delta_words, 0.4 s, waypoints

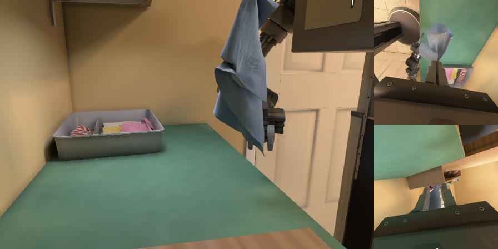R 163 183 574, -22 35 -91, 97 0 -24, 31. L 116 -141 537, -8 98 16, -99 -7 -10, 3. Base. Camera 301, 0 24 97, 100 0 0

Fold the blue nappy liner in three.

R left 2 down 5 near 14 tipaway 0 close 3 L right 0 open 3 B500500500
